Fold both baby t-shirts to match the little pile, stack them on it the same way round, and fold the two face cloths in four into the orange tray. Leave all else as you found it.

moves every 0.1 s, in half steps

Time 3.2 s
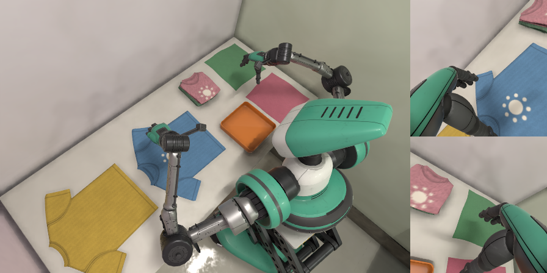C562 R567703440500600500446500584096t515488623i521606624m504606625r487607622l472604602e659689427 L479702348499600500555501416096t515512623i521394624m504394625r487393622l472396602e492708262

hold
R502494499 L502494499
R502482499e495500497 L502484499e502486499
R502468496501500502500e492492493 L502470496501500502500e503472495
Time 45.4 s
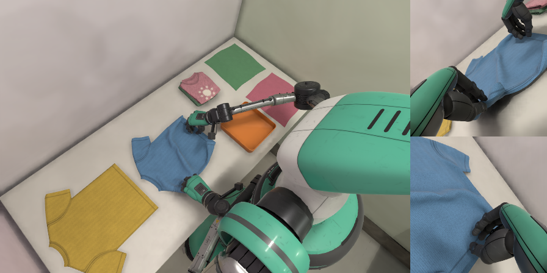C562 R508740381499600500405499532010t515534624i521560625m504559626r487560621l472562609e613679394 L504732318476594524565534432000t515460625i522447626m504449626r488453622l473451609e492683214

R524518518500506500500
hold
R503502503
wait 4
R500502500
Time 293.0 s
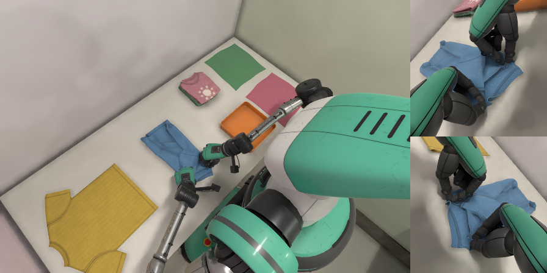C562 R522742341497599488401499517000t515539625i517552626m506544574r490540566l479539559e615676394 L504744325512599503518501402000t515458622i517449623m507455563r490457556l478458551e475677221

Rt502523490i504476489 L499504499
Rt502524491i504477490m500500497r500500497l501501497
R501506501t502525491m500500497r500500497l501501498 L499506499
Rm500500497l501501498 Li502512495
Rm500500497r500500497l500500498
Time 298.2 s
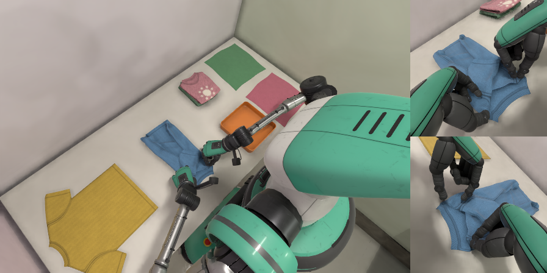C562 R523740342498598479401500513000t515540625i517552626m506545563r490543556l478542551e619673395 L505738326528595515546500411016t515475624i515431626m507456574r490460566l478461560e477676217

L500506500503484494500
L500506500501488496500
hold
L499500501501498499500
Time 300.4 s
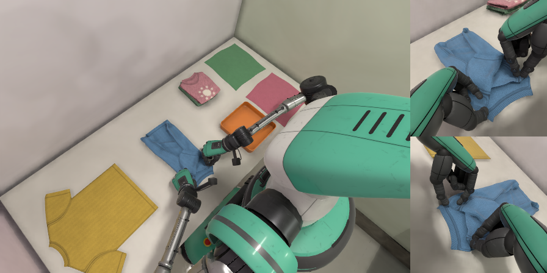C562 R523740342498598479401500513000t515540625i517552626m506545563r490543556l478542551e619673395 L505742326530594518552500415007t515469623i516437625m507456570r490460562l479461557e480679216

L501506501t500501501i499498500r500499500
L501506501t500502501m500501501
L501506501r500500501l500500501
Lm500500502r500500502
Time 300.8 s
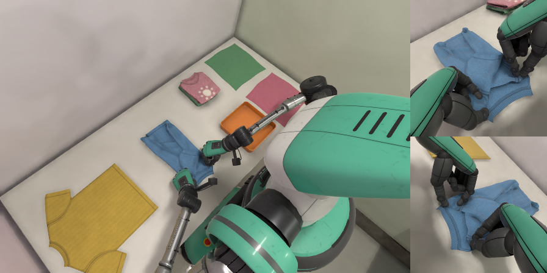C562 R523740342498598480401500513000t515540625i517552626m506545563r490543556l478542551e619673395 L505743327529594518552500415008t515471624i516437624m507457571r490459563l479460557e480680217

Ll500501501
L503506500
Li500498501l500500501
Lm499500501
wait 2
Lt500496499i500502500
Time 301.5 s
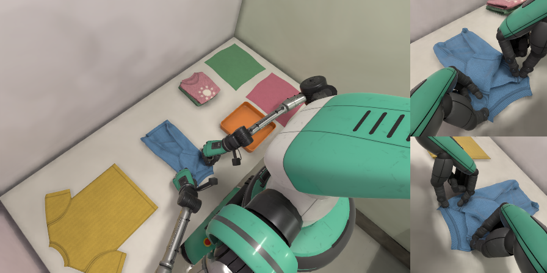C562 R523740342498598479401500513000t515540625i517552626m506545563r490543556l478542551e619673395 L505743327529594519552501415009t515470624i516437625m506456573r490459564l478460558e480680217

Lt501490498i501508498m500500498r500500498l500500498
Lt501483495i502515495m500500497r500500497
Lt501483495i502515495l501499498
Li502511496m500500497r500500497l501499498
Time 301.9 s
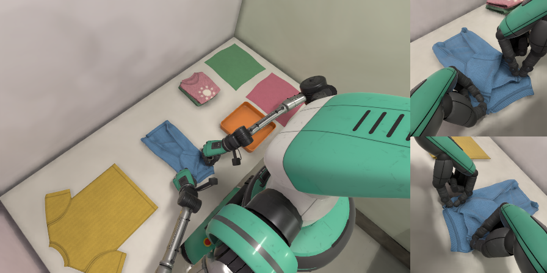C562 R523740342498598479401500513000t515540625i517552626m506545563r490543556l478542551e619673395 L505744327529594518552500415000t516460622i517446622m506456570r490459562l479460556e480680217

Li501510497m500500497r500500497l501499498
L500504500t500489496l500500498
Lt500488496i501511496m500500497r499500497l500500498
Lt501487495i502512495m500500497l500500498
L500506497t501486495r500499498l500499498
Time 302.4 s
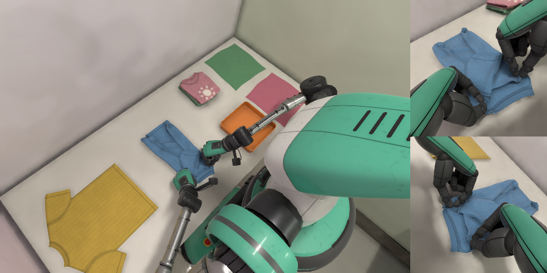C562 R523740342498598479401500513000t515540625i517552626m506545563r490543556l478542551e619673395 L505744327529594518552500415000t516461622i517446623m506456566r490459558l479459553e480680217

Lm500500497r500499498l500499498
Lm500499498
Lr500499499
R500500500
Lr500499499
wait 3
R499496501 L499500499496500499500
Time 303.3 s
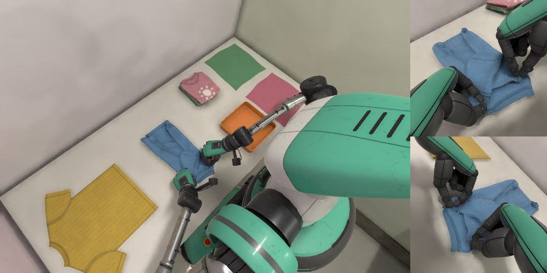C562 R523740342498598479401500513000t515540625i517552626m506545563r490543556l478542551e619673395 L505744327529594519552501415000t516460622i517446623m506455563r490457556l478458551e480680217

R499494501497500500500 L496492499
R497488503494500497500 L493482499496500496500i502513495
R497484503494500494500 L490472499494500494500
R494478506494500494500 L492466500494500494500t501486495
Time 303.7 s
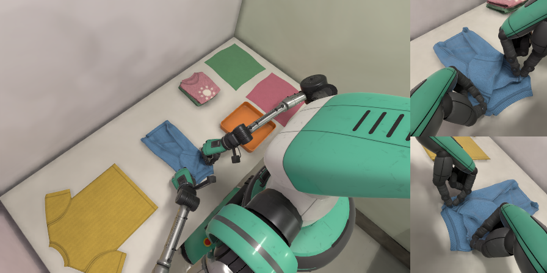C562 R523738343500597477401503513000t515540625i517552626m506545563r490543556l478542551e618672396 L504741326532593515552496415000t516460623i517447623m506455563r490457556l478458551e478678217

R494476506493500493500 L490464502494500494500
R493472507491500492500 L490464504493500493500t501486494i503513494
R492468509491500492500 L489464506491500492500t501486494
R490468510493500493500 L489466509491500492500
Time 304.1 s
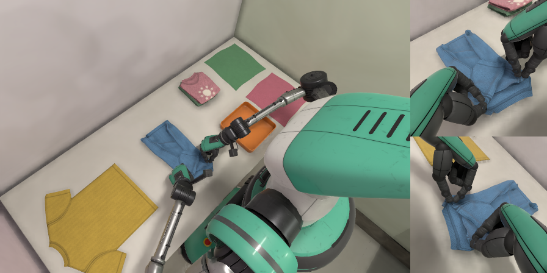C562 R522733344505596472401509513000t515540625i517552626m506545563r490543556l478542551e616669398 L503733327536592511552490415000t517459623i518447623m506455563r490457556l478458551e475675218

R492470509493500493500 L490470507491500492500i501514494
R493472507493500493500 L493476507494500494500
R493476507 L494482506496500496500i500511496
R497486503497500497500 L497488503t502489496
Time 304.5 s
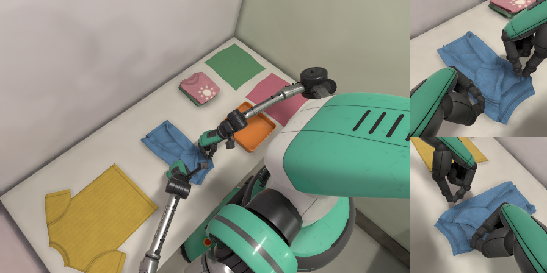C562 R520727345509594468402513512000t515540625i517552626m506545563r490543556l478542551e615666399 L501728328540591507551484416000t515457621i518448623m506455563r490457556l478458551e473674221

L500496500499500499500t501503503i499497502m500501511r500502511l501503508
Lt501502503i500499502
L500500500t501500502
Lt501497500i500503500
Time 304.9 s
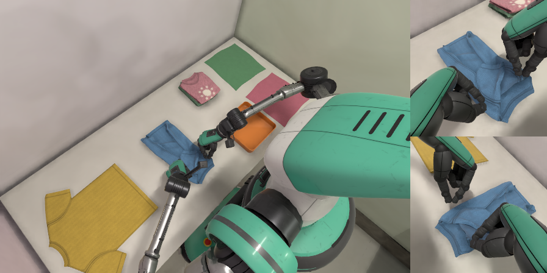C562 R520727345510594468402514512000t515540625i517552626m506545563r490543556l478542551e614666399 L501728328541591507551483416000t514460624i517446626m506456573r490460566l479461559e473674221

Lt501494498i500505498r499500500
Lt502487495i502513495m500500497r500500497l500499498
Li502512496l501500497
Lt501496499i501504499m500500497r500500497l501500497
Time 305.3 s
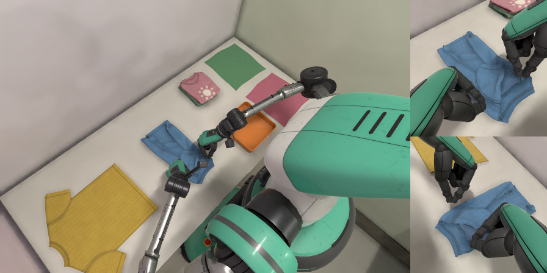C562 R520727345510594468402514512000t515540625i517552626m506545563r490543556l478542551e614666399 L501728328541591507551483416000t515457624i517448625m506456571r490460564l479461557e473674221

Lm500500497r500500497l501500498
Lt501497499i501503499m500500497r500500497l500499498
Lm500500497
R500500500t503531485i506469483 L501500499t501498499i500501499m500500499
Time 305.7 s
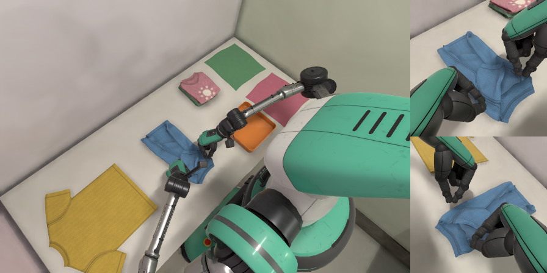C562 R520727345510594468402514512000t515540625i517552626m506545563r490543556l478542551e614666399 L501728328541591507551483416000t515458624i517447626m506456568r490460561l479460555e473674221

R501504499501500501500t504533484i507467482 L501502499501500501500t500506500i499494500m500500502r500500502l500500502
R501510496503500503500t504534483 L503504497503500503500t500514500i498487500m500500505
R503514494503500503500 L504506496504500504500t500516500i498485500m500500502
R503516494503500506500 L504508496504500504500m500500502r500500502l500500502
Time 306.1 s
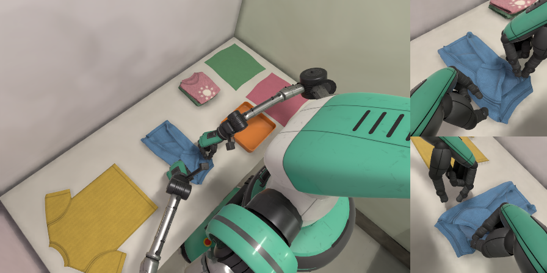C562 R520729345508595469402512512000t514540625i517552626m506545563r490543556l478542551e615667399 L501729328539592509552486416011t515472624i515434625m506456571r490460563l479460557e473674220

R504518493503500506500 L504510496504500504500m500500502r500500502
R504520493503500506500 L506508497506500506500r500500502l500500502
R504520493506500506500 L507508496506500506500m500500502r500500502
R504520493506500506500 L506510494506500506500l500500501
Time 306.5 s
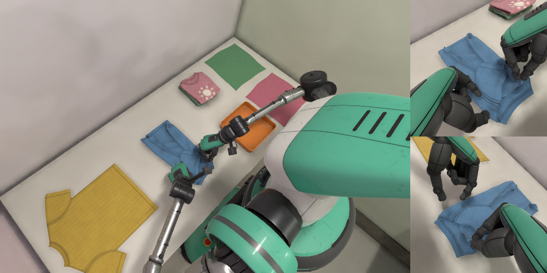C562 R521733344504596472401508513000t514540625i517552626m506545563r490543556l478542551e616669398 L502731327536593512552491415016t515475624i515431625m506456574r490460566l479460559e475674218

R504518493504500507500 L504510496506500506500t500499500
R504520493503500506500 L504510496506500506500
R504522493503500506500 L504510496506500506500
R503520494503500506500 L504510496504500504500
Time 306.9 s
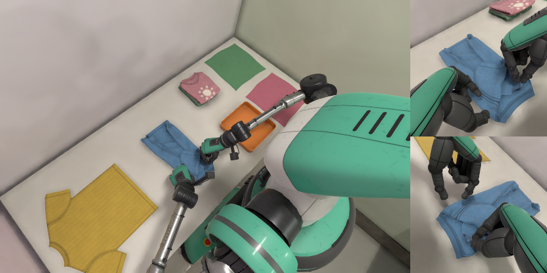C562 R521737342500596474401503513000t514540625i517552626m506545563r490543556l478542551e618672396 L503733326532594515552496415016t515474624i515431625m506456574r490460566l478460559e476675217

R503518494504500504500 L504508496504500504500
R503516494504500504500 L504508496504500504500
R501512496 L503506497
R501508499 L501504499501500501500
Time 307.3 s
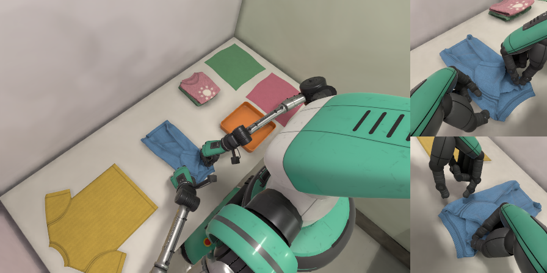C562 R522740341497597476401501513000t514540625i517552626m506545563r490543556l478542551e619674395 L504734326530594517552499415016t515474624i515431625m506456574r490460566l478460559e477675215

R500502500501500501500 L500500500501500501500
hold
hold
hold
L504506501499496501500
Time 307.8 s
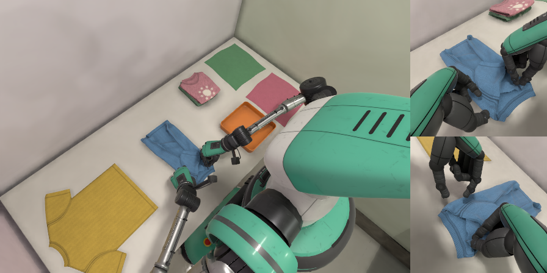C562 R522740341497597476401500513000t514540625i517552626m506545563r490543556l478542551e619674395 L503734326529594518552500415016t515474624i515431625m506456574r490460566l478460559e477675215

L506514503497492503500
L509516506497488503500
L506516506499488504500
L507516507499488504500
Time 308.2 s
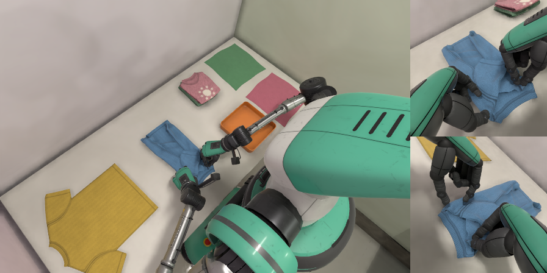C562 R522740341497597476401500513000t514540625i517552626m506545563r490543556l478542551e619674395 L505738327525595519559500419016t515474624i515431625m506456574r490460566l478460559e480680217

L509516506497490503500
L509516506497490503500
L507514504499490504500
Li500501500
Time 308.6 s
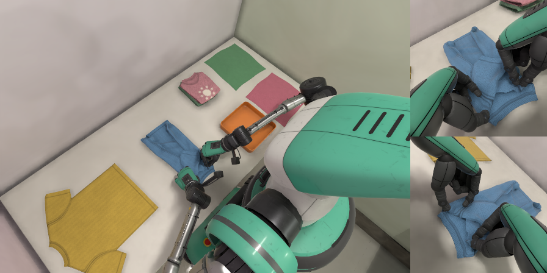C562 R522740341497597476401500513000t514540625i517552626m506545563r490543556l478542551e619674395 L506741328522596519564500424016t515474624i515431625m506456574r490460566l478460559e484685219

L501504501t500498500i500503500
Lt501493499i501508499m500500498r500500498l501500498
L500500500t501492499i501509498m500500497r500500497
Li501506498m500500497l501500497
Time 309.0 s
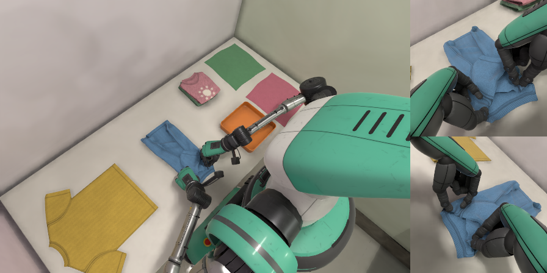C562 R522740341497597476401500513000t514540625i517552626m506545563r490543556l478542551e619674395 L506741328522596519565500424005t516468623i516439624m506456572r490460564l479460557e484686219

Lt500499500i500501500m500500497r500500497
L500502500t499507501i499493501m500500502r500500502l500500502
L500500500i499493502m500501503r500500502l500501502
Ll500501502
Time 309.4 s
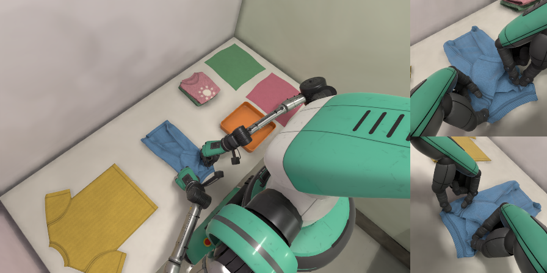C562 R522740341497597476401500513000t514540625i517552626m506545563r490543556l478542551e619674395 L506741328522596519565500424012t515473624i515433625m506457573r490460565l479461558e484686219

Lm500500502r500500502l500500502
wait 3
L500500500
L501502501
L501506501
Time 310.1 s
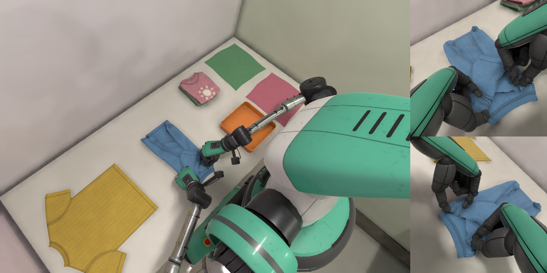C562 R522740341497597476401500513000t514540625i517552626m506545563r490543556l478542551e619674395 L506742328522596519565500424014t515474624i515433626m506457574r490460566l479461560e484686219

L501506501
L503506500
L503506500
hold
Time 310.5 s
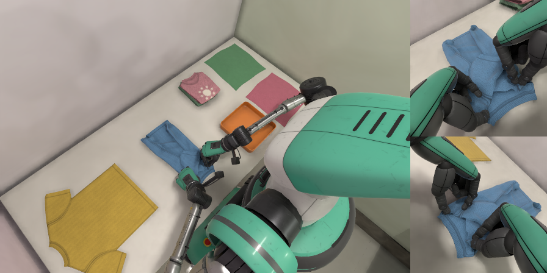C562 R522740341497597476401500513000t514540625i517552626m506545563r490543556l478542551e619674395 L506743328522596519565501424014t515474624i515432626m506457574r490460566l479461560e485687219

L500502500
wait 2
Lt500497501i499504500
L500502500t500495500i500506500
L501504501t500495500
Lt500494500i501507500
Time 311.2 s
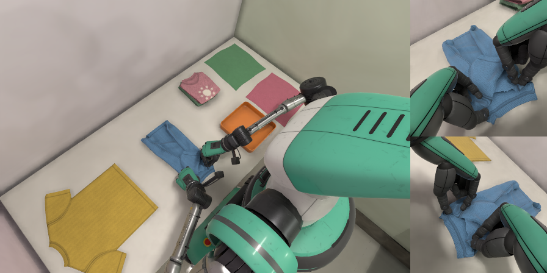C562 R522740341497597476401500513000t514540625i517552626m506545563r490543556l478542551e619674395 L506743328522596519565501424009t515471625i515437626m506457574r490460566l479461560e485687219

Li501507500
Lt500495500i501507500
L501506499t500494499i501508499
Lt500493499i501509499
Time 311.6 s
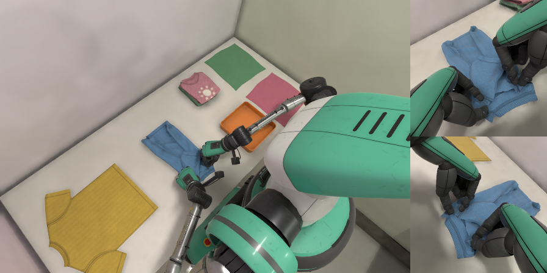C562 R522740341497597476401500513000t514540625i517552626m506545563r490543556l478542551e619674395 L506743329522596520565501424002t515467625i516442627m506457574r490460566l479461560e485687219

hold
Lt499494500i500503499
Lt499494500
Lt500492498i502511497r500500499
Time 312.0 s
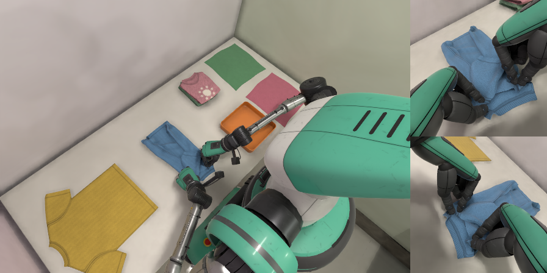C562 R522740341497597476401500513000t514540625i517552626m506545563r490543556l478542551e619674395 L507743329522596520565501424000t516464626i516446626m506457574r490460566l479461560e485687219

Lt501480492i504522491m500500497r500500497l500500498
Lt503469485i507532483
Lt503466484i507534481m500500497r500500497l501500497
Lm500500497r500500497
Lt503467484m500500497l501499497
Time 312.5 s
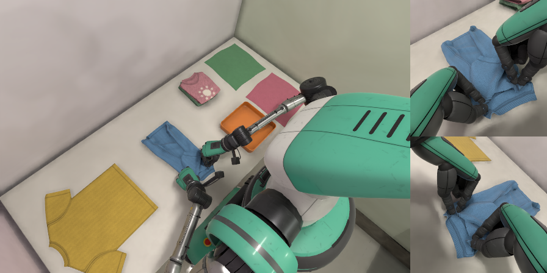C562 R522740341497597476401500513000t514540625i517552626m506545563r490543556l478542551e619674395 L507743329522596519565501424000t516463625i517448626m506457571r491460563l479461557e485687219

L500506500m500500497r500500497
Lm500500497r500500497l500500498
Lm500500497l500500498
Lm500500497r499500497l500500498
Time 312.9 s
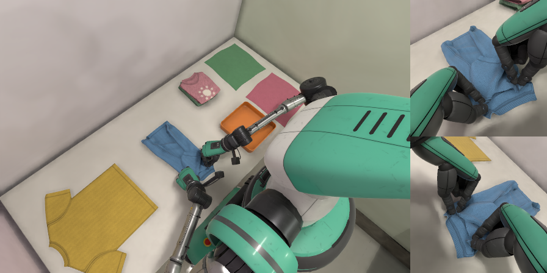C562 R522740341497597476401500513000t514540625i517552626m506545563r490543556l478542551e619674395 L507743329522596519565501424000t516463625i517448626m507456566r491460559l479460554e485687219

Lm500500497r499499498l500500498
Ll500499498
Lm500499498r500499499
Lr500499499
Lm500499499r500499499l500499499
Lr500499499
L500504500r500498499
hold
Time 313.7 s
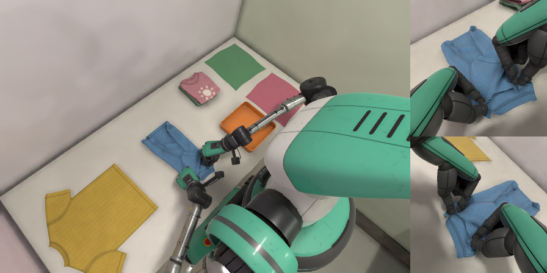C562 R522740341497597476401500513000t514540625i517552626m506545563r490543556l478542551e619674395 L507743329522596519565501424000t516463625i517448626m507455563r490457556l478458551e485687219

hold
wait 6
R499496501 L500496500
R499490501499500499500 L497488500499500499500
R497484503497500497500 L496476501497500497500
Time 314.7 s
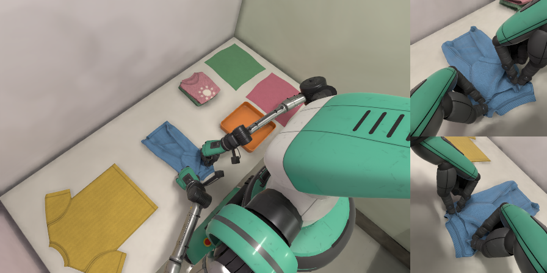C562 R522739342497597476401501513000t514540625i517552626m506545563r490543556l478542551e619674395 L506742328523596519565500424000t516463625i517448626m507455563r490457556l478458551e485687219

R496478504496500496500 L496466504496500496500
R493472507496500496500 L494460506496500496500
R492466509494500494500 L490458507494500494500
R489460512494500494500 L489456509494500494500
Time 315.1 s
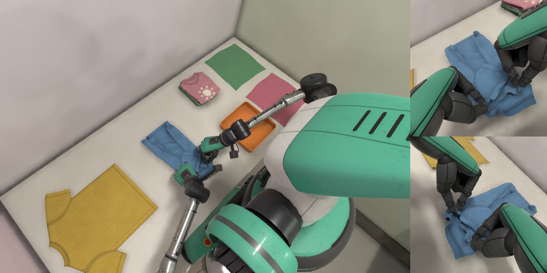C562 R520733343501596472401505513000t514540625i517552626m506545563r490543556l478542551e617671396 L505733330526595516565495424000t516463625i517448626m507455563r490457556l478458551e482686221

R485456513493500493500 L486458512493500493500
R485456516493500493500 L483458514493502493500
R485458516491500494500 L482460516493502493500
R483460517493500496500 L480460517494500494500
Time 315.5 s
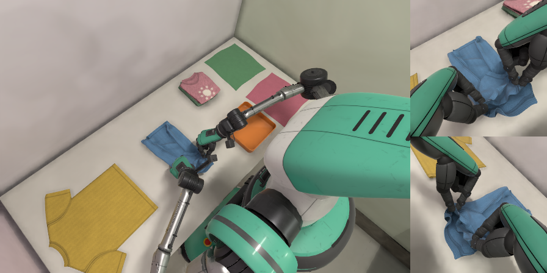C562 R517725346505595468401510512000t514540625i517552626m506545563r490543556l478542551e615667399 L502725332531595511564488424000t516463625i517448626m507455563r490457556l478458551e478684225

R480460517494500494500 L480462517494500494500
R478460520493500493500 L481462520493500493500
R478462523493500493500 L479464522493500493500
R475464523494500494500e479480510 L475466523493500496500
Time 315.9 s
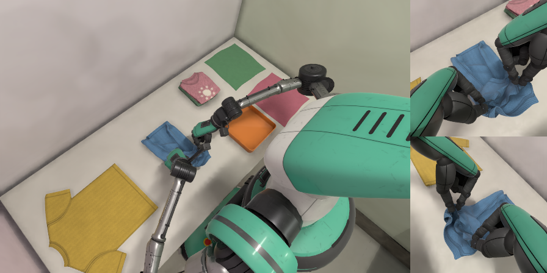C562 R513717350509593464402515512000t514540625i517552626m506545563r490543556l478542551e611664400 L498718336535593507563482425000t516463625i517448626m507455563r490457556l478458551e475684231

R475468523494500494500e478482509 L475468523494500494500
R476472524494500494500e477486506 L475472526494500494500
R475476526493500493500e476490505 L474476527494500494500
R471480527494500494500 L471480527494500494500
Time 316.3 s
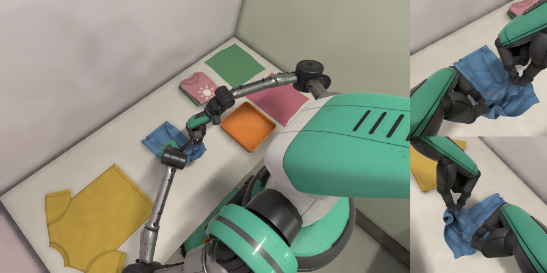C562 R508712355514591460403520511000t514540625i517552626m506545563r490543556l478542551e606661402 L492712341538592503563476426000t516463625i517448626m507455563r490457556l478458551e473684239

R469482529493500496500 L469482529494500494500
R471484527494500494500 L471484527494500494500
R475488526494500494500 L475488526494500494500
R479490522 L479492522
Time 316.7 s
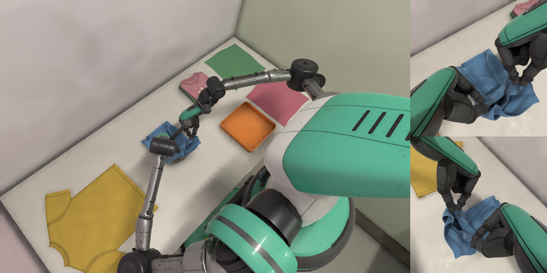C562 R502709360517588456403524510000t514540625i517552626m506545563r490543556l478542551e601660402 L487709346542591499561471427000t516463625i517448626m507455563r490457556l478458551e471684246

R483494517497502497500 L482494516497500497500
R490496510 L492496509
R497498503500500500500 L497498503
hold
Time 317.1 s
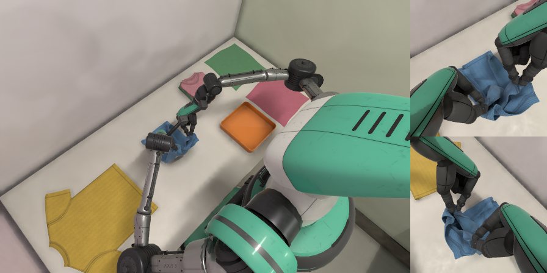C562 R500708362518588456404524510000t514540625i517552626m506545563r490543556l478542551e599660402 L485709348543590499561469427000t516463625i517448626m507455563r490457556l478458551e471683249

hold
hold
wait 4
R494500506499500499500 L493500504
R487500513 L486500512499500499500
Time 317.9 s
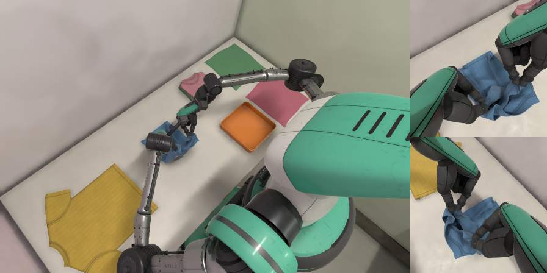C562 R500708362518588455404525510000t514540625i517552626m506545563r490543556l478542551e598660402 L484709348543590499561470427000t516463625i517448626m507455563r490457556l478458551e471683249

R479502522497500497500 L481500520497500497500
R475502526496502496500 L476500524496500496500
R474504530496502496500 L472500529496500496500
R472504532496500496500 L468500530496500496500e492488534
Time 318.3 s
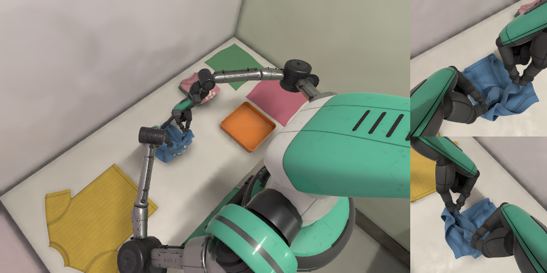C562 R495709366520586453404528510000t514540625i517552626m506545563r490543556l478542551e594660401 L480709352546589496560466428000t516463625i517448626m507455563r490457556l478458551e470683254

R471508533496500496500 L467504532494500497500
R469512534496500496500 L467510532496500496500
R471516533496500496500 L468516530496500496500
R471518530496500496500e463500489 L469520529497500497500
